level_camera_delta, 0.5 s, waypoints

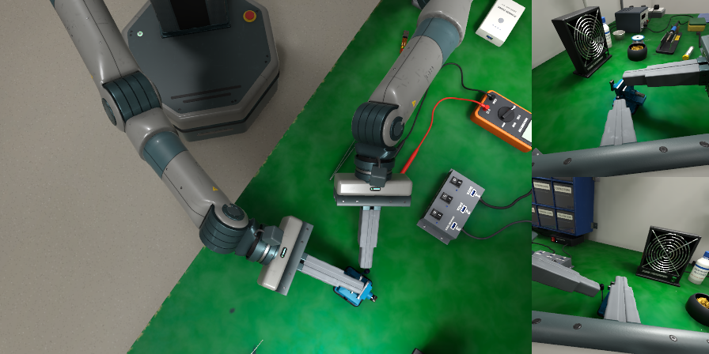R 157 822 -4, 89 25 -37, -38 -1 -92, 0. L 185 847 43, -1 54 -84, -100 0 1, 0. Camera 896, 0 97 23, 100 0 0

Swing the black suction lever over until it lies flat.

R500525501503499505500 L528501465502503500500
